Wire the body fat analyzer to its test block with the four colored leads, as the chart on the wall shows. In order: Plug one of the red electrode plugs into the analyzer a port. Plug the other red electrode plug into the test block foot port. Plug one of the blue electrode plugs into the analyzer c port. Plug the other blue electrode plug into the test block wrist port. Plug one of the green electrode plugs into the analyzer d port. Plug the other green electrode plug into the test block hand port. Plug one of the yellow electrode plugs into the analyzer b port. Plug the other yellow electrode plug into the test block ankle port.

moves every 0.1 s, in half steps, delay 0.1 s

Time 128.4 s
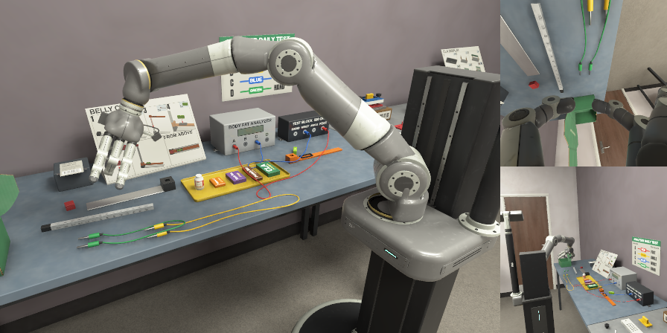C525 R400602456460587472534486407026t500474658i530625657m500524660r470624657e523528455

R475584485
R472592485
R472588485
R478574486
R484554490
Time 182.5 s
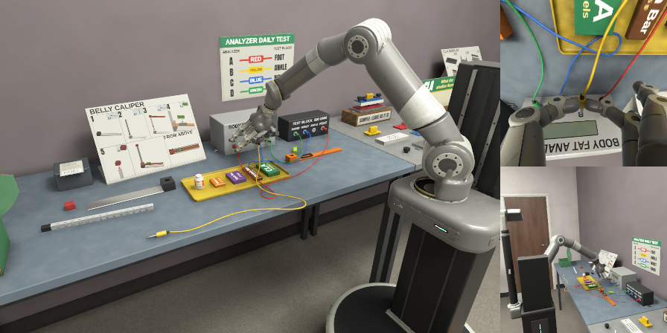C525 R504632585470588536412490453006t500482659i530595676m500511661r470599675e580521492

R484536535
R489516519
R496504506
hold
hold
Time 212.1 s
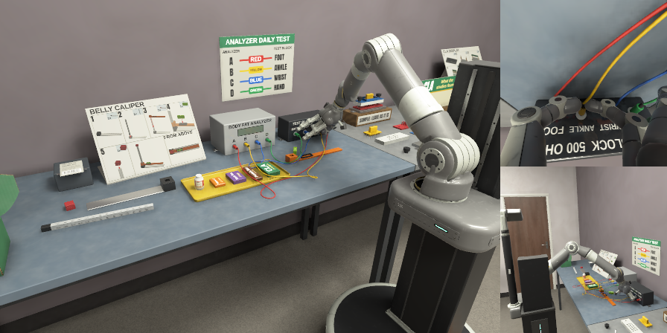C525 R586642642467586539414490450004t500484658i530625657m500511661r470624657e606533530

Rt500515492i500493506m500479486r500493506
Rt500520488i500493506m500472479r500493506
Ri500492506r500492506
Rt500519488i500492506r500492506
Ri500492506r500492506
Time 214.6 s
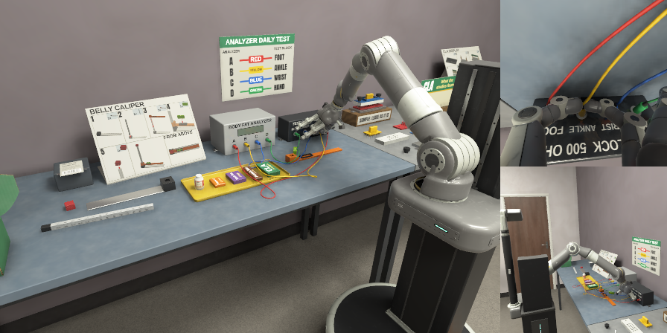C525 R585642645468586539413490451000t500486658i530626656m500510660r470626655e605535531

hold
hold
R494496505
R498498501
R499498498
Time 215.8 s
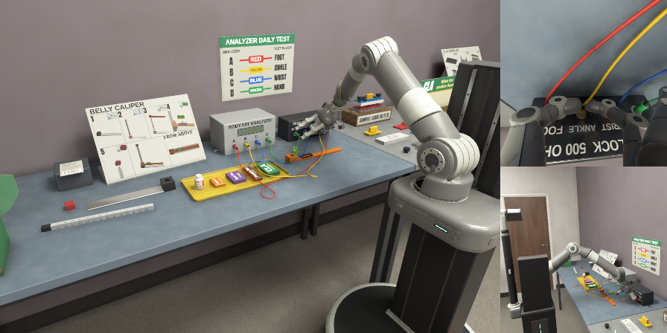C525 R585642645467586539414490450012t500482658i530625656m500517659r470625656e605535532

Rt500475500m500511500
R515504504t500479501
R521502506t500481502m500503502
R526496503m500503503
R530484497m500502503
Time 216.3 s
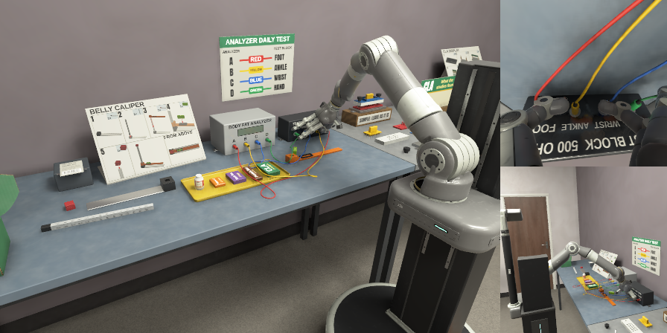C525 R582641644467586539414490450047t500464656i530624657m500535658r470624657e604534530

R533470490t500485503
R532452475499502498500t500490502m500497500e507466470
R521436456500500496500t500508500e499450449
R523424438500502491500t500514499m500497499e497436430
R534418428500504487500t500514498e496432415
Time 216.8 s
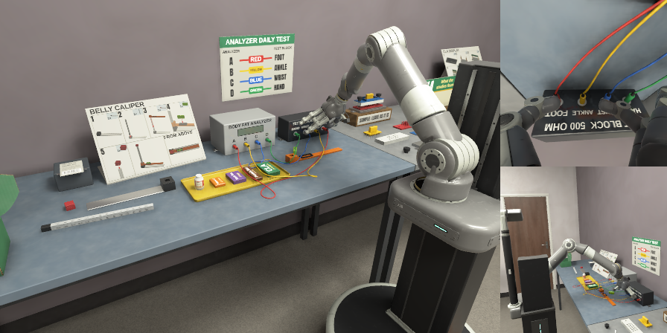C525 R589631638469586540413492451061t500451659i530625657m500535661r470624657e606526523

R535418422501504484500
R535420422502504481500t500504499
R538424428500504482500
R536430433499504485500
R529444446500504487500
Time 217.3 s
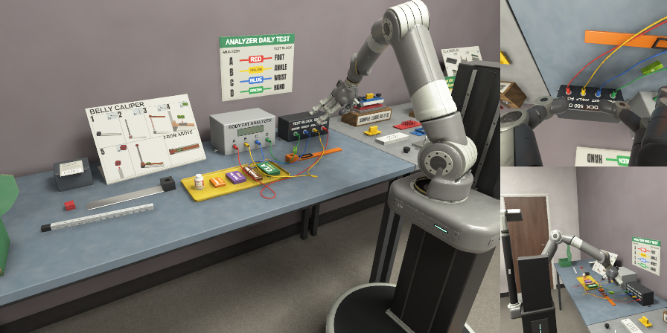C525 R600607617484588544412507454046t500464657i530625657m500534660r470624657e609506493

R520460459499504489500
R512478479
R504492494498500496500
R500500500
hold
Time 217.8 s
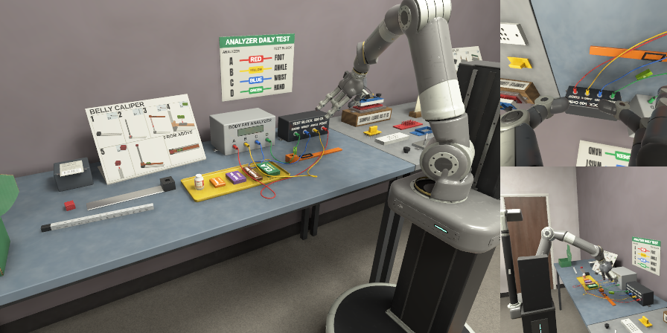C525 R604600609490589544412512455046t500464658i530625657m500534660r470624657e612503486

hold
hold
hold
hold
hold
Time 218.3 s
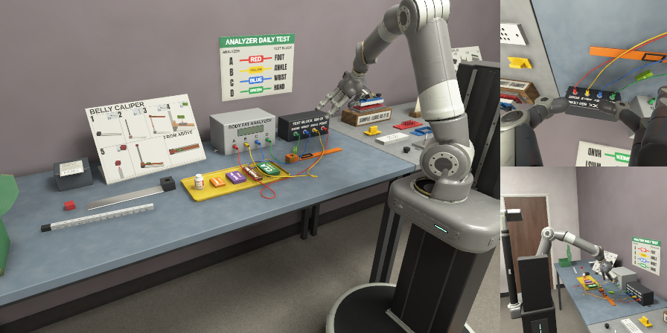C525 R604600609490589544412513455046t500464658i530625657m500534660r470624657e612503487

hold
hold
hold
hold
hold
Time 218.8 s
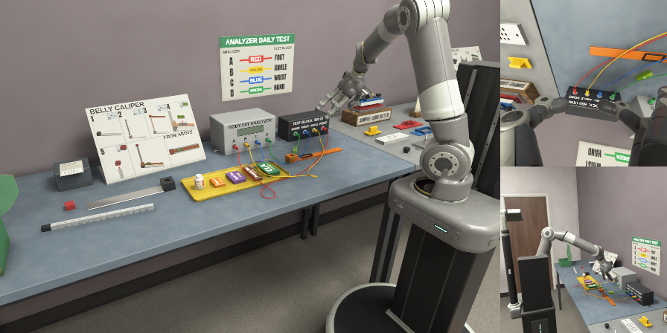C525 R604600609490589544412513455046t500464658i530625657m500534660r470624657e612503487

done
